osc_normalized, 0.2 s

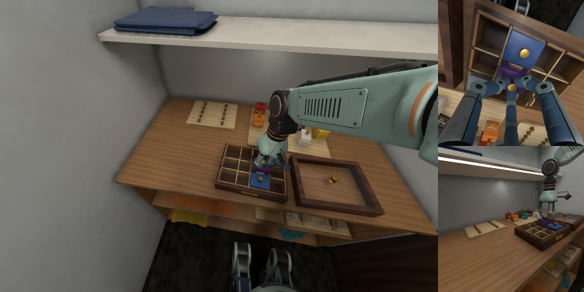R 378 105 103, 1 1 -100, 22 98 1, 8, tips 0 -10 145, 11 7 146, -11 7 146. Base. Camera 66 222 560, 62 10 -78, 16 -99 0

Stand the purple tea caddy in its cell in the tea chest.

[0.000, 0.000, -0.029, 0.000, 0.000, 0.000, 1.00, 0.000, 0.000, 0.000, 0.000, 0.000, 0.000, 0.000, 0.000, 0.000, 0.000, 0.000, 0.000]
